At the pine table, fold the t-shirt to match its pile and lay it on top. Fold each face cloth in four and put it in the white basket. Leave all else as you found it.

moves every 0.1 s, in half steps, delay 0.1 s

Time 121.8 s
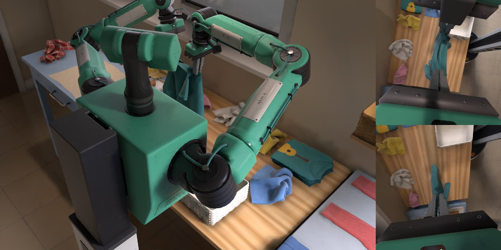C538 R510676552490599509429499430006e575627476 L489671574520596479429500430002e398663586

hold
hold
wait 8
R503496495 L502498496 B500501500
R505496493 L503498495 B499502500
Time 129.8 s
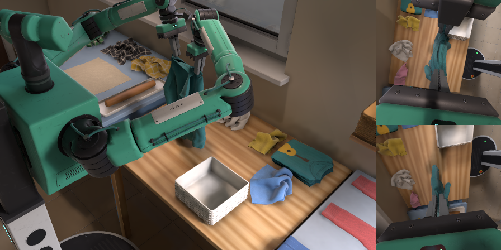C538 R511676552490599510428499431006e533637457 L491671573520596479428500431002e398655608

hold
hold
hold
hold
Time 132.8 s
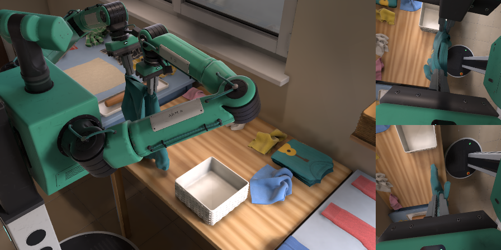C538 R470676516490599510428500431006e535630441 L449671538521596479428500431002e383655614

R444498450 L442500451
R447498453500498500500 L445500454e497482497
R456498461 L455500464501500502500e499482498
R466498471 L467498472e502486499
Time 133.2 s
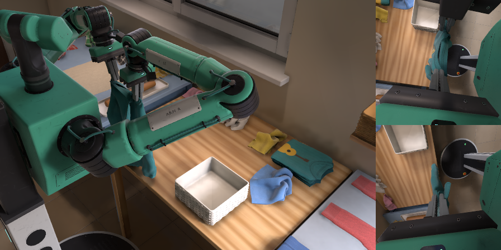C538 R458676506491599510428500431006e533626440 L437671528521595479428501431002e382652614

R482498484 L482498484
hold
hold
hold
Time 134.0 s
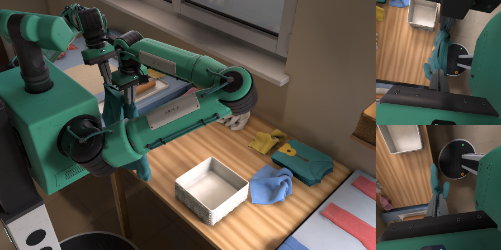C538 R454676503490599510428500430006e532624441 L433671524520596479428500430002e383649613

hold
hold
hold
hold
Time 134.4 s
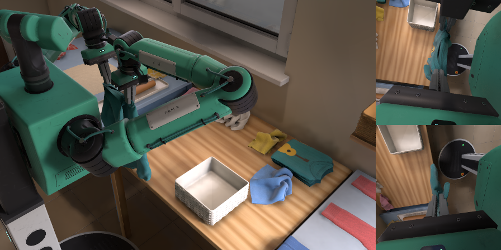C538 R454676503490599510428500430006e532624441 L433671524520596479428500431002e382649613

hold
hold
R496504498 L496504498
R496516498e500516500 L496516498e496520501
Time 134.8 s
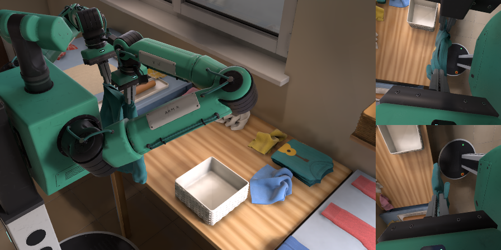C538 R454676503490599510428500430006e532624441 L433671524520596479428500430002e382649613

R499532498e500534497 L499532498e498538501
R499544498e502548499 L499544498e498550501
R499552498e504552502 L499552498e497554503
R499550498e503550500 L499550498e497552503
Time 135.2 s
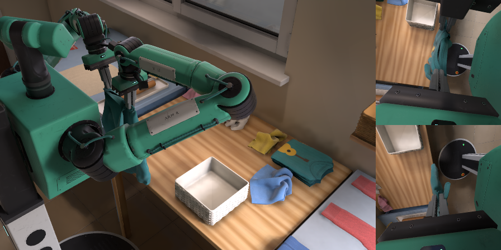C538 R453682503490599510428500430006e532630441 L432678524520596479428500431002e382655613

R499546498e503548500 L499546498e498550501
R499540498e502546499 L499540498e498546501
R497536497e500544497 L499536498e498544501
R499524498e499536496 L499524498e500536500
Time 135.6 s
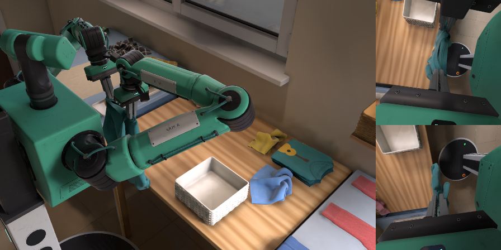C538 R453692503490599510428500430006e532640441 L433688524521596479428500431002e382665614

R499510498 L497510497e500518500
L497500497
L497498497500500500500
hold
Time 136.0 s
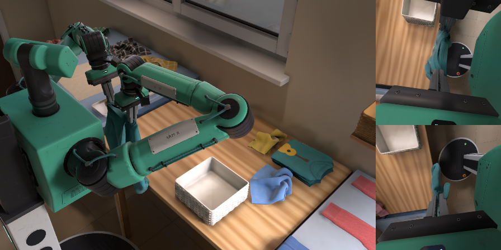C538 R453695503490599510428500430006e532644441 L433691524521596479428500430002e382669613

hold
hold
hold
hold
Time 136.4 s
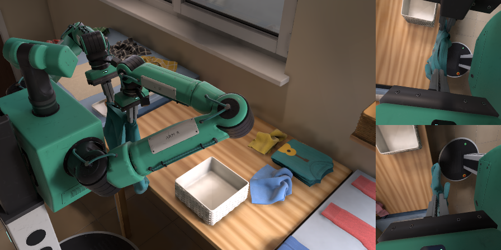C538 R453696503490599510428500430006e532644441 L433691524520596479428500430002e382669613

hold
hold
hold
R509504508 L509504508
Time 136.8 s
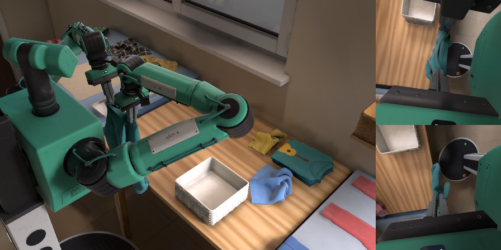C538 R453696503490599510428500430006e532644441 L433691524520596479428500430002e382669613

R521512519 L522512521
R534522532500502500500 L536520535
R541528541 L545524543
R545530543 L551528546
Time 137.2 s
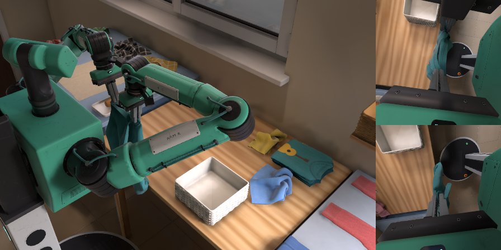C538 R458698506490599510428500430006e533647441 L437694528520596479428500431002e381673614

R545530543 L551528546
R545532543e509528508 L549530545
R544534542e508524507 L547532545499500498500
R541534541 L547534545
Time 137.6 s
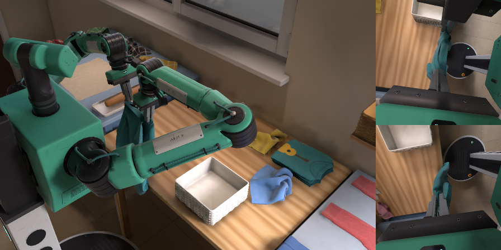C538 R468705516490599510428499431006e535654443 L448700539520596479428500431002e380680615

R541536541 L547534545
R541536541 L545536543
R543538540 L544538542
R540540540 L544540542
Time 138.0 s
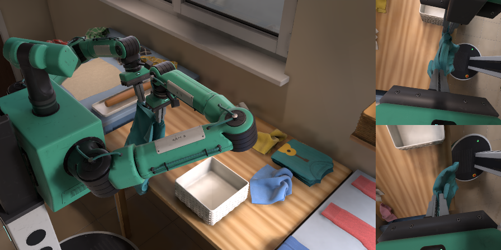C538 R477713525490599509428499431006e537660445 L458708548520596478428499431002e380687615

R540540540 L544540542e506520498
R539542538e503524516 L544542542e506518498
R539542538 L544542542
R539542538 L541544541
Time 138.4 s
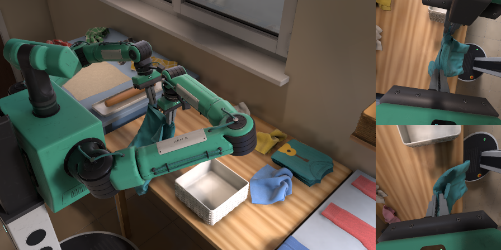C538 R486722534490599510428499431006e538666448 L467717558520596478428499431002e381692615

R539544538 L540548540
R539544538 L543546540
R537544537 L542546538
R537544537 L542546538
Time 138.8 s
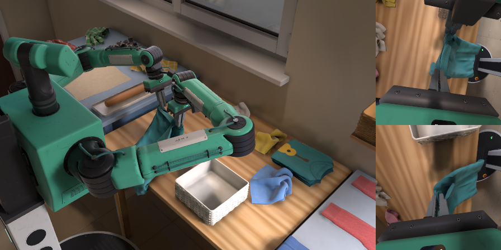C538 R494731542490599509428499431006e538671453 L476728566520596478428499431002e383697614

R537544537 L542548538
R537544537 L541546541
R537544537 L540546540
R537544537e493524526 L542546538e522514490
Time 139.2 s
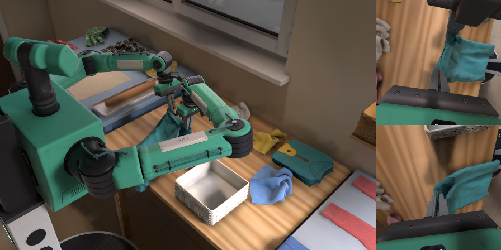C538 R503741550490599509428499431006e537677457 L485738575520596479428499431002e387702612

R537544537e491522528 L542548538
R537544537 L540548540
R536546535 L540548540
R536544535 L539548538
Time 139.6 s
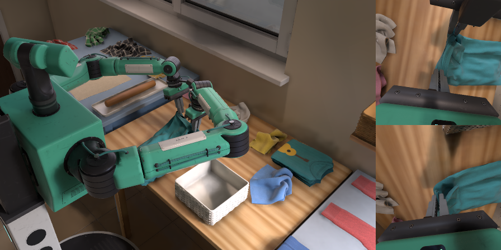C538 R511751558490599509428499431006e535682463 L494749584520596479428499431002e392705610

R536546535 L540550537500498497500
R535546533 L539552535
R532546533 L536552535
R534546532 L535554533
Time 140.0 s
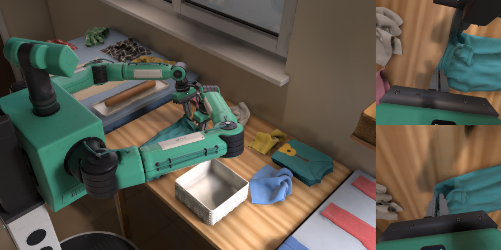C538 R519761566490599509428499431006e533689469 L503760592520595478428499430002e398710606

R531546529 L534554532
R525536524 L527544527e537508475
R517526517 L519530518
R508512509 L509514508
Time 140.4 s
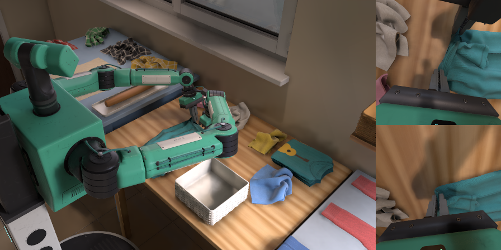C538 R526770572490599509428499431006e529695476 L510771599520596478428499430002e406713601

hold
R499498498502500499500
hold
hold
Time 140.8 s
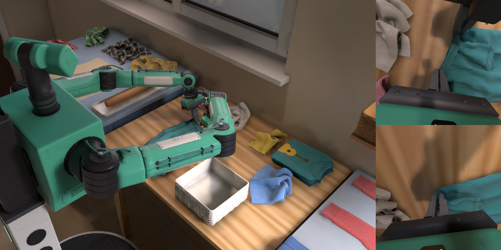C538 R527772573490599510428500431007e528696477 L511773600521596479428500430002e407713600

hold
R500498500 L500496500
hold
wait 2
R499500498 L501498502500500500528
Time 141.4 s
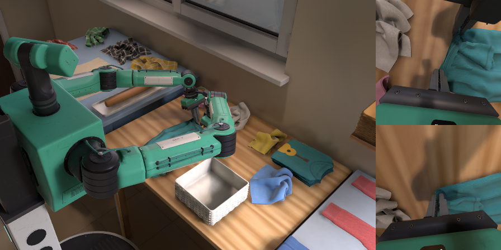C538 R527772573490599510428500431007e528696477 L511773600520596479428500430002e407713600

L502496506
L505492509
L506486511
L507474512
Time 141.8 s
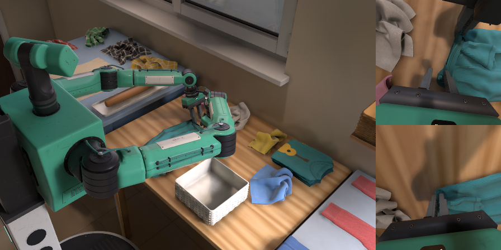C538 R527772573490599510428500431007e528696477 L512772601520596479428500430030e408713599

L504464512
L500458510500496500500
L493456508500488503500
L479456506499478508500
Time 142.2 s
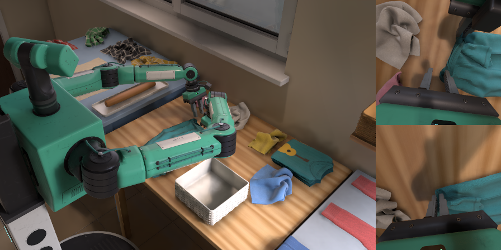C538 R527772573490599510428500431007e528696477 L513765604521596479430500429030e410709599

L464460503499468511500
L450462502500462513500
R499498498 L441462497500462513500e454480529
L434462492499462511500
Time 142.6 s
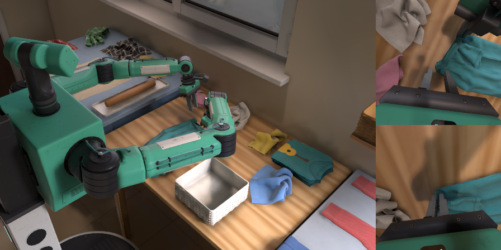C538 R527772573490599510428500431007e528696477 L505757605518597484449495414030e404706604

L432462489497462513500
L436464485499462514500
L442464480500462513500
L445464473500462510500
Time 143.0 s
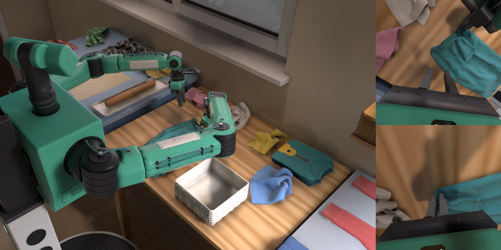C538 R527772573490599510428500431007e528696477 L492750603513598488475491403030e393702610

L446466469499462508500
L448468465499460508500
L449468462502460509500
L446468459502462509500e476484509
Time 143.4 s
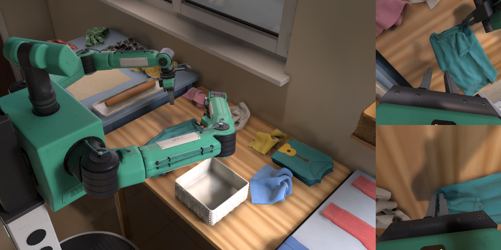C538 R527772573490599510428500431007e528696477 L481743597511599492504491401030e384700613

L443468456502460509500e472480510
L441470455502460509500
L441472453502462509500
L441470450502462509500
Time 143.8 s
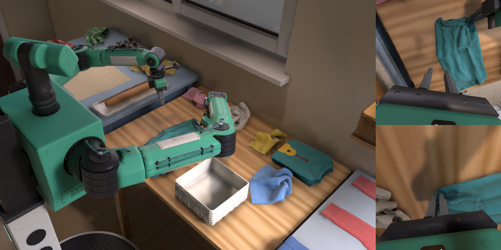C538 R527772573490599510428500431007e528696477 L469737588508600496533494406030e378696615

L439470447502460509500
L436472444502460509500
L438474442501462507500
L450480451501468507500e494486502
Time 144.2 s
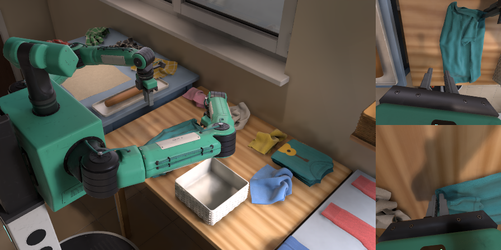C538 R527772573490599510428500431007e528696477 L457731577503600500559498419030e373694616

L463484463501476504500e494476502
L480490478500488503500e500482500
Le500492500
hold
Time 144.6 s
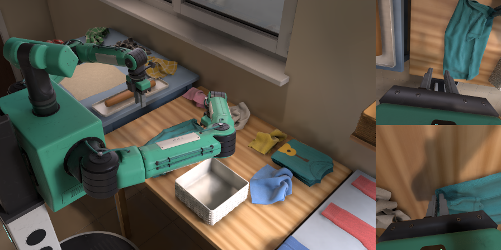C538 R527772573490599510428500431007e528697477 L450728571501600500570500428030e371690617

hold
hold
hold
R497494497500500500540
R496490495499500498540
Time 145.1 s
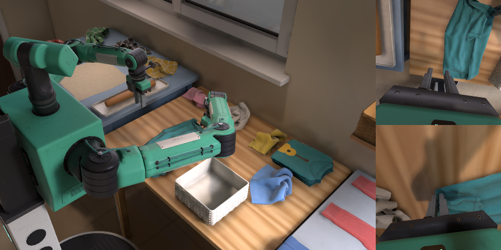C538 R527772573490599510428500431007e528696477 L450728571500600500570500428030e371690617

R495490494497500497540
R494494492496500495523
R495504494496500495500
R497512497496500495500
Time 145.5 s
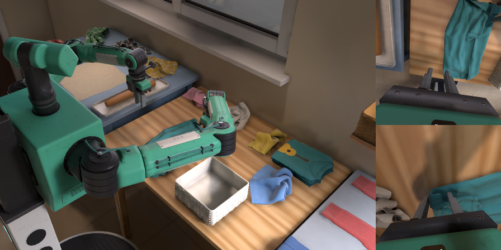C538 R526771573492599508428500431051e528695477 L450728571500600500570500428030e371690617

R500514500496500495500
R504510505
R513506513499500498500
R523502522
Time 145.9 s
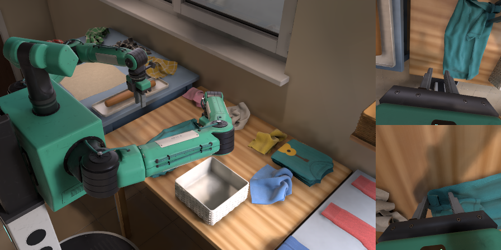C538 R526773573495600506428500430050e527696480 L450728571500600500570500428030e371690617

R530500530
R532498533
R530498530
R526498525
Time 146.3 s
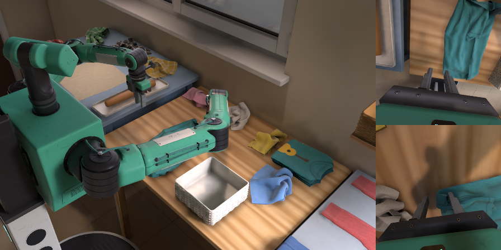C538 R532774579495600505428500431050e522698486 L450728571500600500570500428030e371690617

R517494515
R508488507
R503468500
R499452498
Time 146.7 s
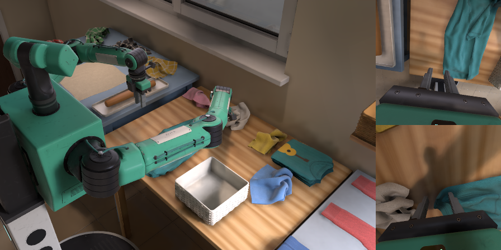C538 R536773583495600505428500431050e518699491 L450728571500600500570500428030e371690617

R499448496
R496460495
R499478496
R499490496
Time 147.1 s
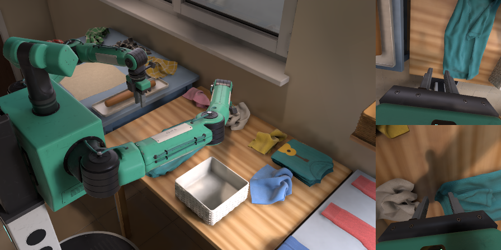C538 R536764583495600505428500430050e520694490 L450728571500600500570500428030e371690617

hold
hold
hold
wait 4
R485490484500494500482 L503504503500500500503
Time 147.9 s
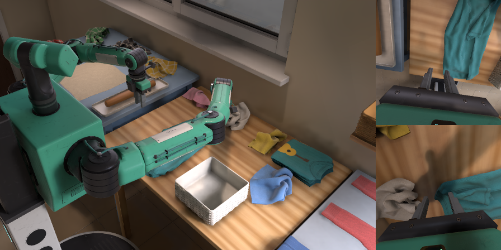C538 R536763583495600505428500431050e520693489 L450728571500600500570500428030e371690617

R470480470499484498500 L508510509
R457468453500474497500 L513516516
R443464443499468498500 L514520520
R438462437499466498500 L516522523
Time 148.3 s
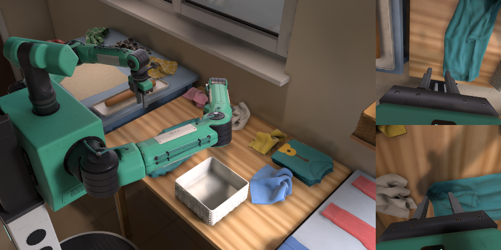C538 R529759576496600505438501422050e525690483 L452731574500600500570500428033e371691617

R437466438499464498500 L516522523
R438468440499464498500e521470462 L516522520e503508500
R438472440496464498500 L516522520e504510499
R439474441496464498500 L518520519
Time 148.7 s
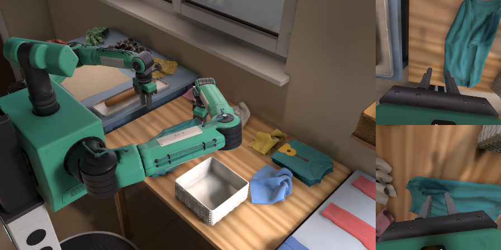C538 R516753564498600503460502408032e531683472 L456736579500600500570500428033e372693617

R438478442499464498500 L517522517
R439484444499464498500 L517522517
R442486444499464498500 L517520517
R442490447499464498500 L515520516
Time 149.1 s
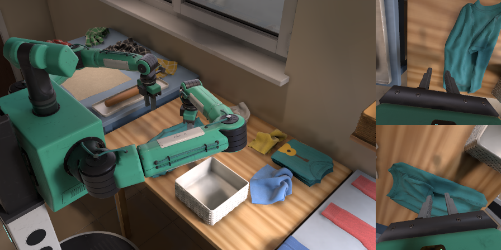C538 R503749552499600501485501401032e534679466 L459741583500600500570500428033e373695616

R440494448497464500500 L516518513
R434498453497464500500 L516518513
R432500460500464500500 L517518512
R424504469500464500500 L517520512
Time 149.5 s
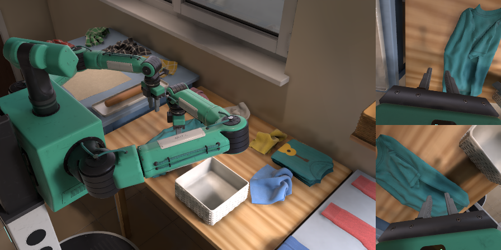C538 R491748542500600500512500401032e535678463 L463745586500600500570500428033e375697616

R417504474498466501500e488502530 L519520510
R411506482498464501500e481498544 L516518510
R409508486500464500500 L518518509
R406512492500464500500 L518518506
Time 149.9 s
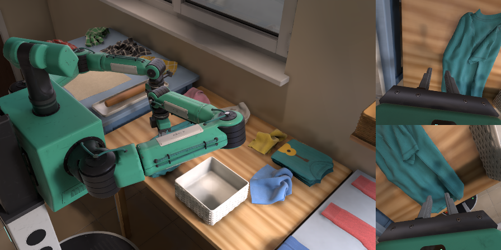C538 R473750538500600500537500407032e533677468 L467750589500600500570500428033e377699615

R404512496501466502500 L519516505
R400516501500464503500 L517516505
R402518503500466500500 L517516505
R420516503500472500500 L514512501
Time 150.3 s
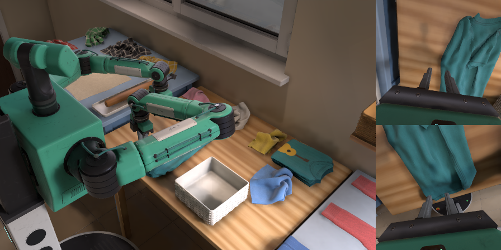C538 R453753538500600500560500420032e526680481 L471754590500600500570500428033e380701614

R442512501501480502500 L511508501
R470506498501490502500
R490502498
hold
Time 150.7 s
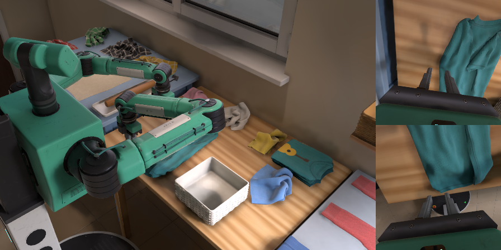C538 R443756539500600500569500428032e519682491 L473756591500600500569500428033e382702613

L500498497
hold
hold
hold
R500498500 L500498497
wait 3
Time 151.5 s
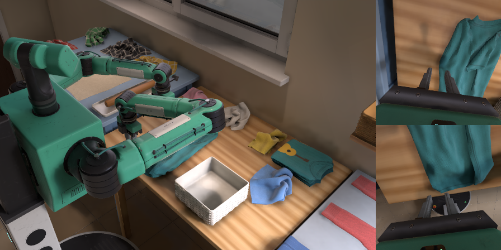C538 R443756539500600500569500428032e519682491 L473756591500600500569500428033e383702613

R507496489 L503504495
R516490479 L508514494
R526486469 L512524493
R533482461 L516530492
R536482458 L518534491e521512491
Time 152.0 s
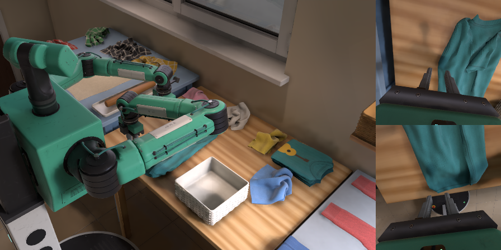C538 R446754536500600500569501428032e522681487 L474759590500600500569500428033e384704613

R534480457 L516534492
R534480457 L518532493
R533482458 L518532493
R528486467e522484457 L513526494
